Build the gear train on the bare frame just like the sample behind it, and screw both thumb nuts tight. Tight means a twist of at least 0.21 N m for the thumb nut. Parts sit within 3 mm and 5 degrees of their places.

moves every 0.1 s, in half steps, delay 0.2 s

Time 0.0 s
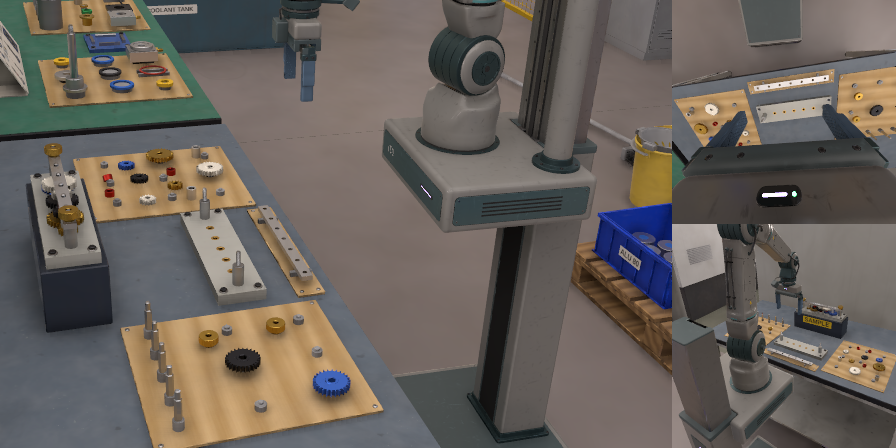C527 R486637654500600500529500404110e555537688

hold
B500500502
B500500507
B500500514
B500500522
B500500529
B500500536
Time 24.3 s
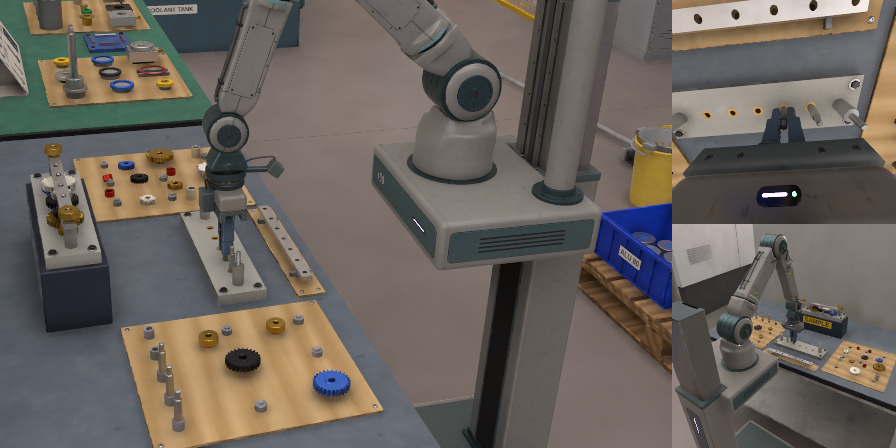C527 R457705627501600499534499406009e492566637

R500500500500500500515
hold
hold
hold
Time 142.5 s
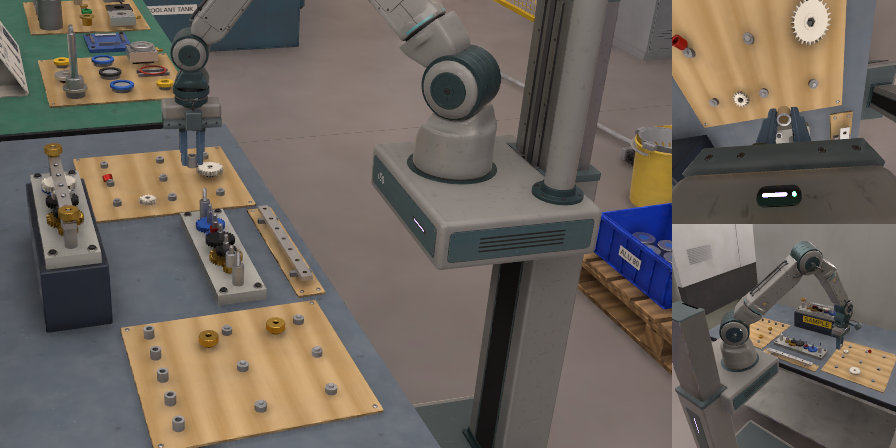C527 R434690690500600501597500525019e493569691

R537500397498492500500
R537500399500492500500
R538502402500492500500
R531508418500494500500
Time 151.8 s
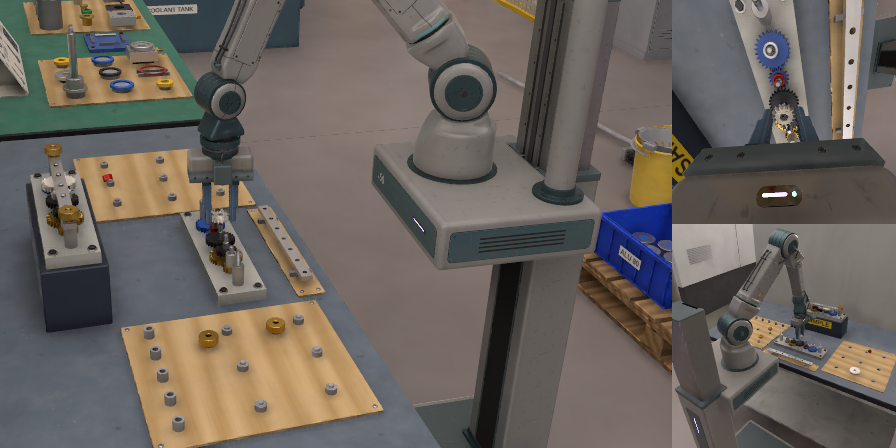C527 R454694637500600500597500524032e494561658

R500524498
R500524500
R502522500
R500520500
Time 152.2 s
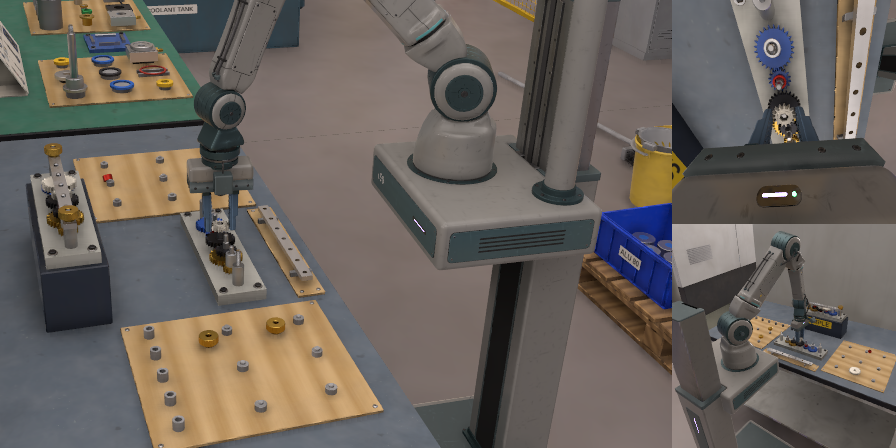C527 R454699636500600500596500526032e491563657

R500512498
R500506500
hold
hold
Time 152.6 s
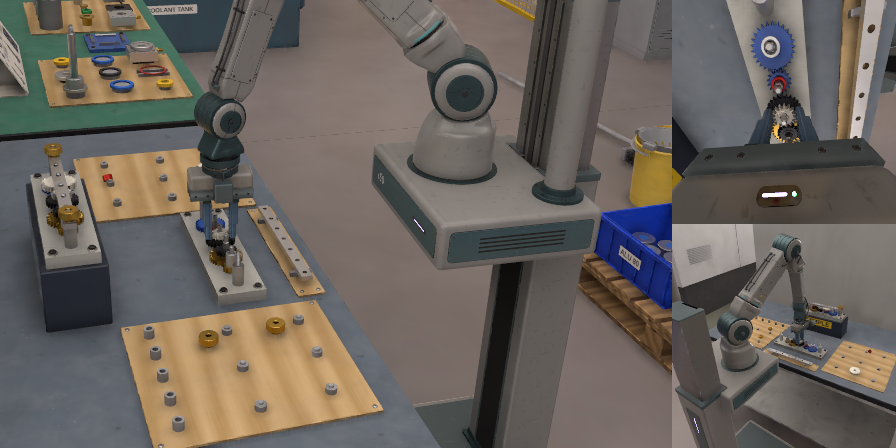C527 R454703636500600500596500526032e488566656

hold
R500500500500500500538
hold
hold
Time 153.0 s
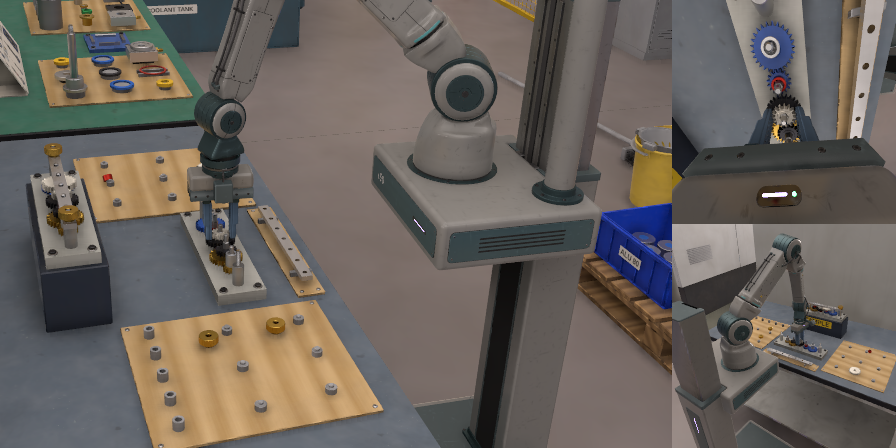C527 R454703637500600500596500526043e488566656

hold
R500482502
R500452502
R496434522
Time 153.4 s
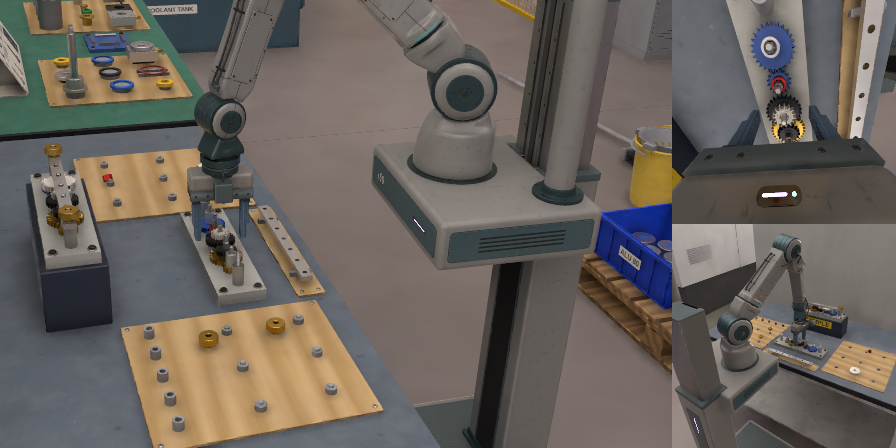C527 R454702637500600500596500526070e489565657

R491442557
R482466592
R478486612500498500500
R476496618
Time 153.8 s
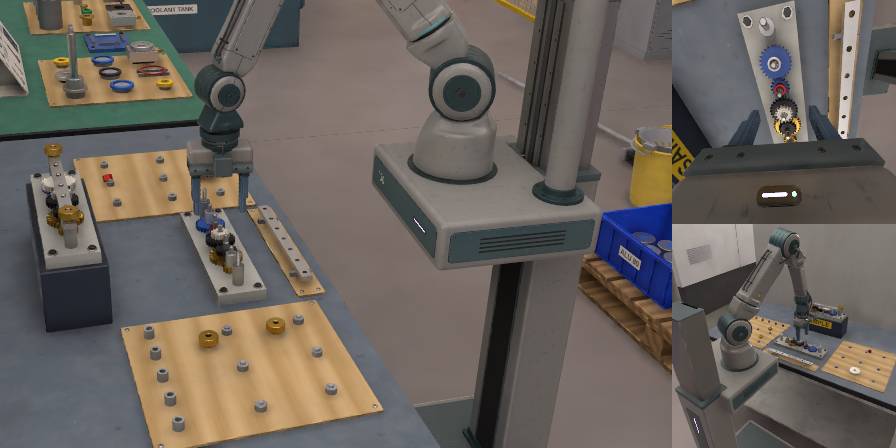C527 R452691644500600501596500526070e495560662

R478500620
R478500620
R478500620
R476500620500498500500
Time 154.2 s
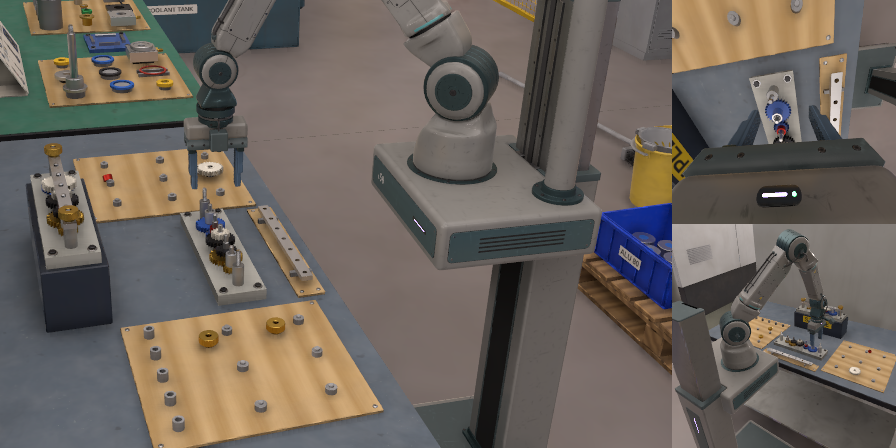C527 R448691667500600500596500527070e497560677

R478502620
R478502620
R478500618
R476500618e504528552
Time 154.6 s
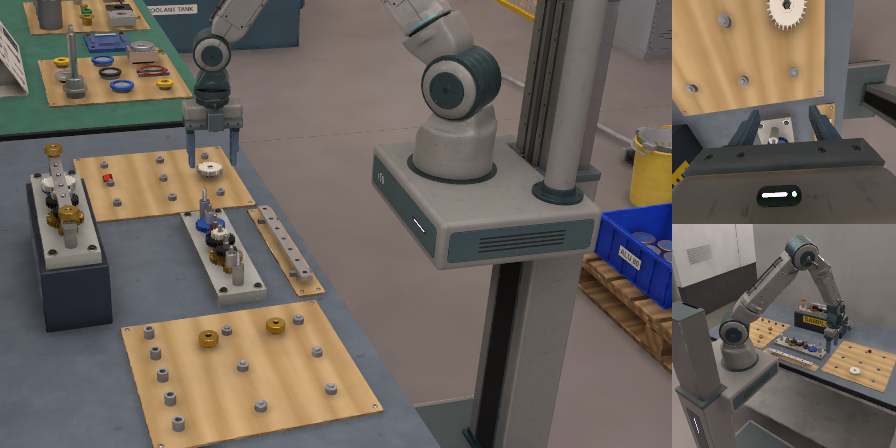C527 R444691691500600500596500528070e499564691

R476500618502498500500e502532551
R479516604e496538548
R486538579
R493558545
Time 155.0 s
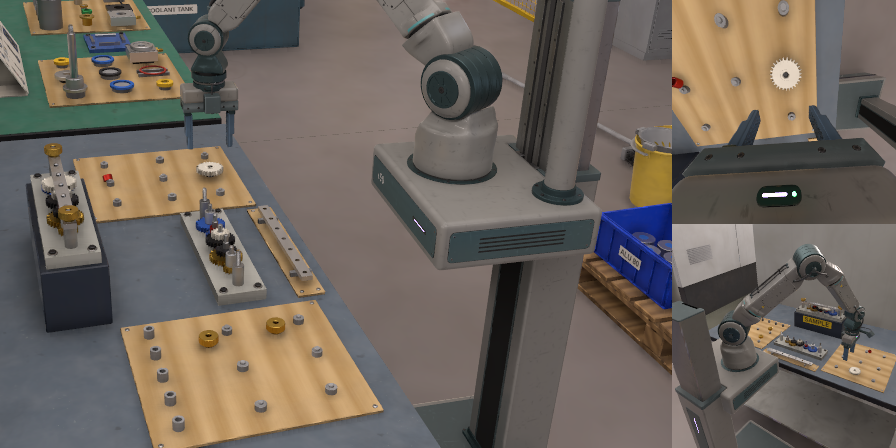C527 R439691715500600500596500529070e500570702

R496560518
R500546502
hold
R500506498
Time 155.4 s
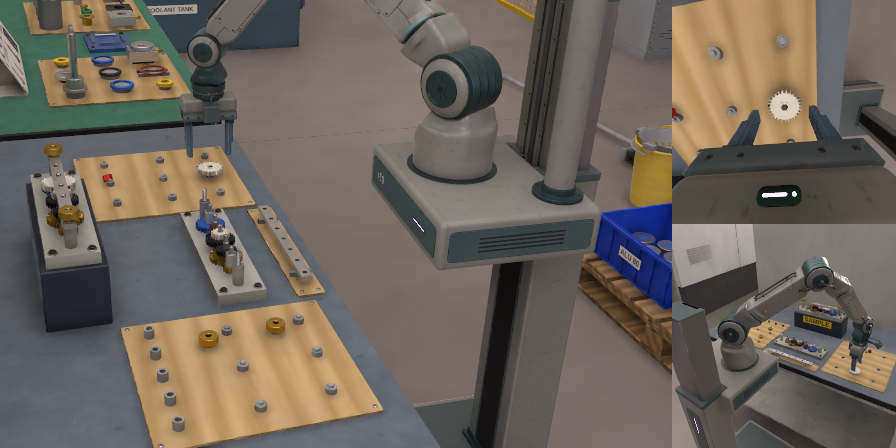C527 R438701723500600500596500529070e497579709

hold
hold
R500502500500516500500
R500504500500532500500
R500508500500540500500
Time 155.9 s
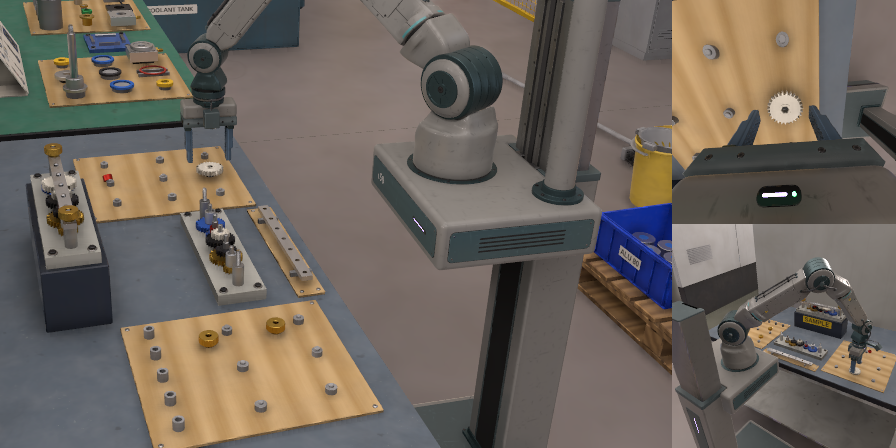C527 R438703723500600501596500529070e496580710

R502508498500542500500
R502508498500542500500
R502506500500542500500
R500508500500540500500
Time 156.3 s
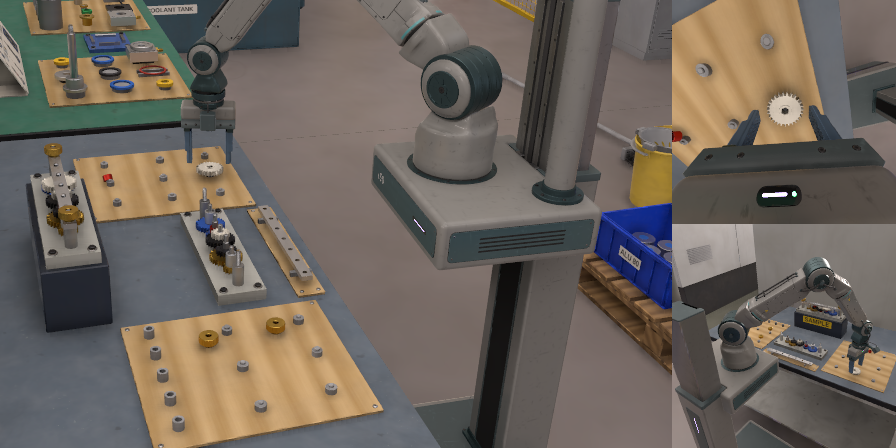C527 R438704723500600500600500505070e494580707

R502510500500538500500
R502516498500526500500
R502522498500512500500
R500518500
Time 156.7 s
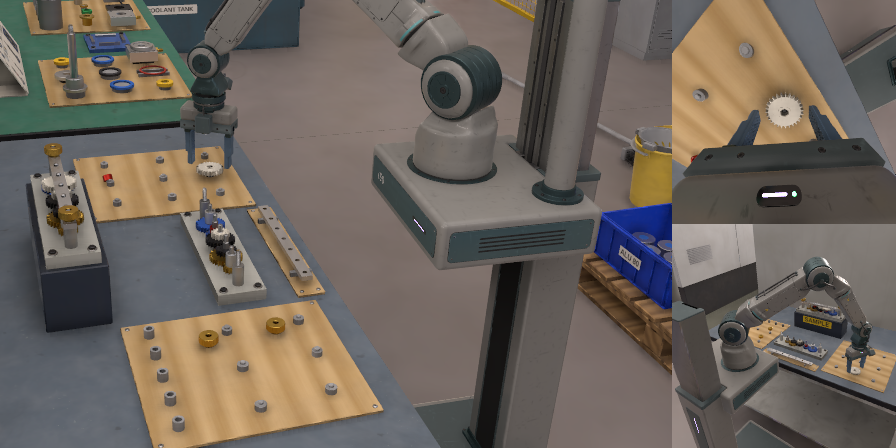C527 R438706723500600500597500474070e492581705

hold
hold
hold
R500500500500500500460
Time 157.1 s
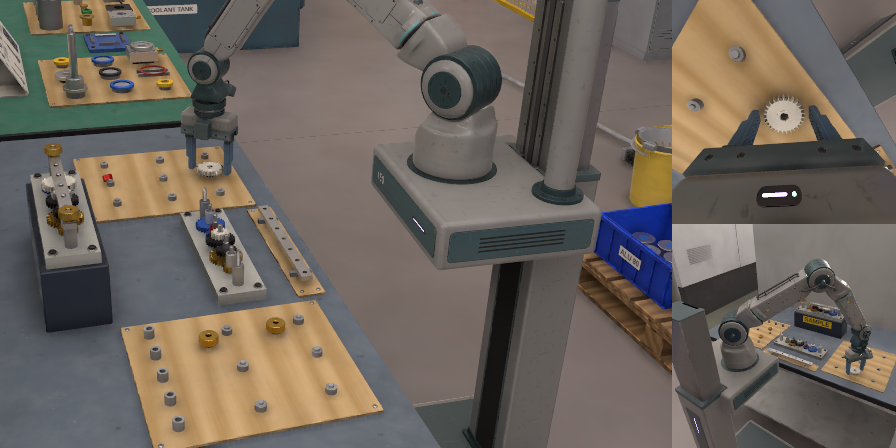C527 R438709723500600500596500472070e491583705

R500500500500500500460
R500500500500500500460
R500500500500500500490
R500500500500500500490
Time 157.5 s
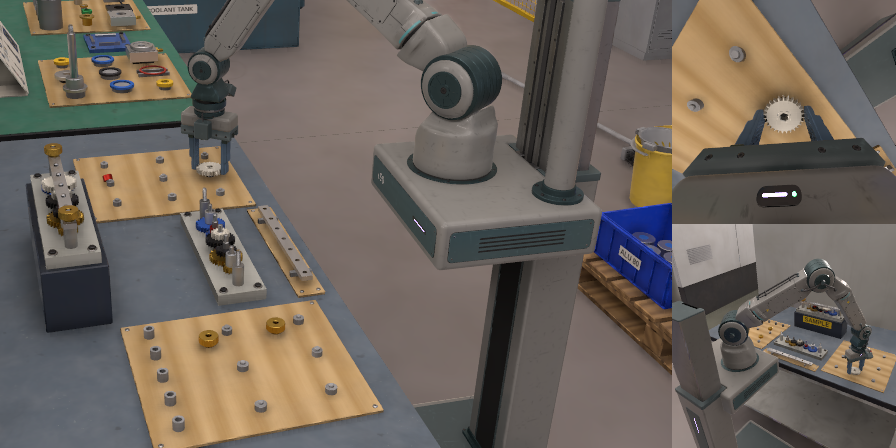C527 R438709723500600500596500472056e491583705

R500500500500500500490
R500482500
R500452500
R501422496
R502408490
R504420470500492500500
R508450438500478500500
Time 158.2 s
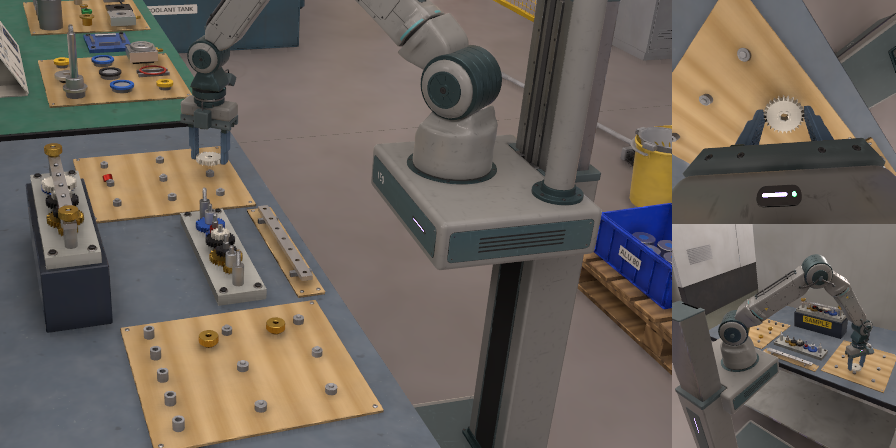C527 R438701723500600501596500472056e494577704

R514478409500466500500
R517494397500460500500
R517498397498458498500
R517500397498458498500
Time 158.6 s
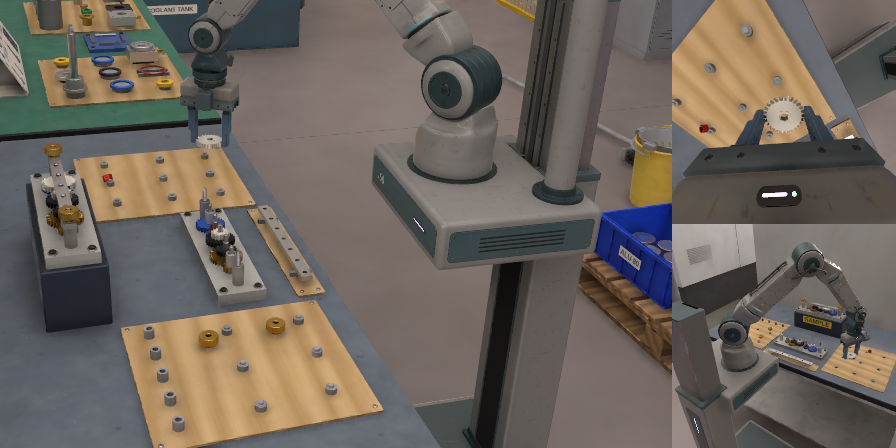C527 R440690712500600501599501484056e499568697

R517500397500460500500
R517498397500460500500
R517498397500460500500
R515500397498460500500
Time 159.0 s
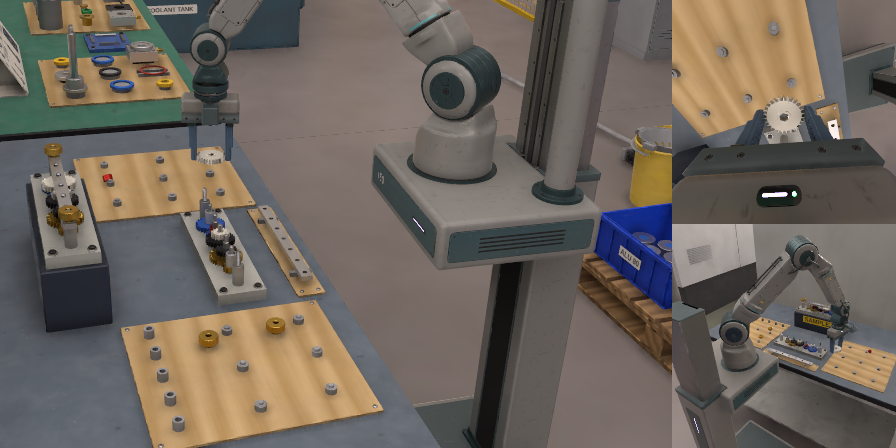C527 R443690691500600501599500513056e499563689

R517500397498460500500
R517500397500458500500
R517500397500460500500
R517500395500460498500
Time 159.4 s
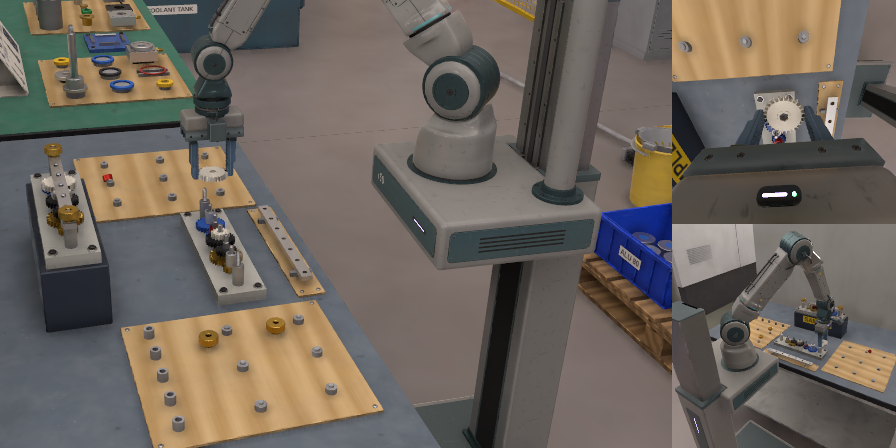C527 R446689671500600500592500540056e498561681

R516506411500466498500
R511522437500476500500
R507526467498488500500
R503518486
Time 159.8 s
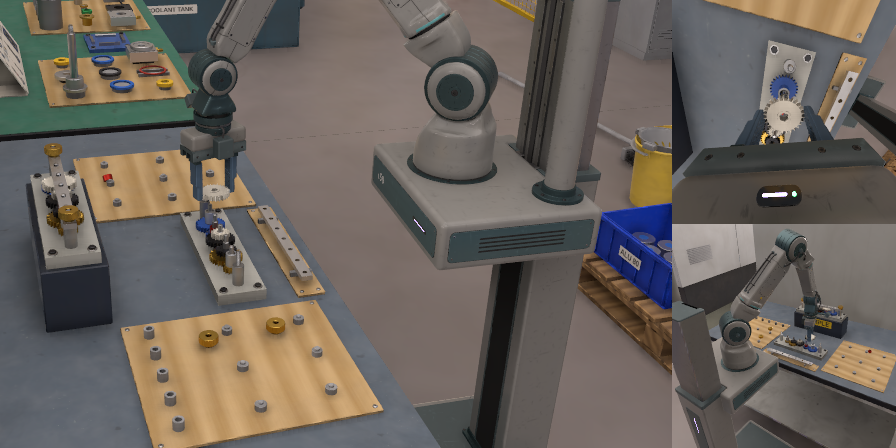C527 R449690651500600501578499563056e496560672

hold
hold
hold
R500506502500498502500
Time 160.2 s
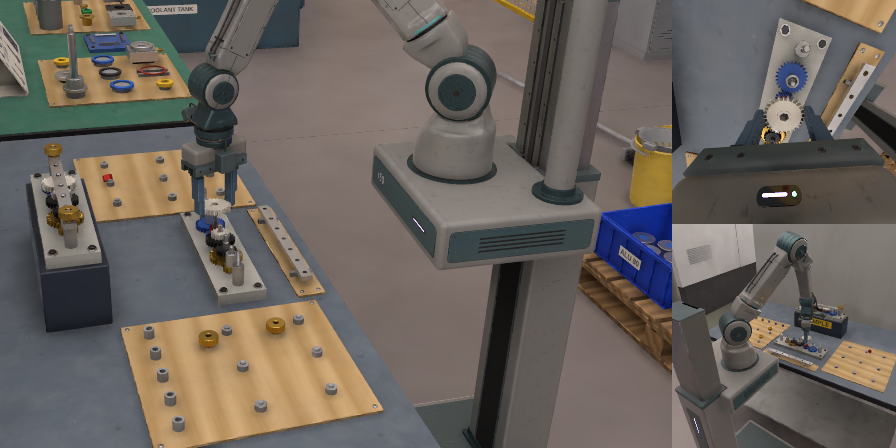C527 R450693646501600500574499567056e493562670

R500512502
R500520502
R500524502
R500526502502500500500
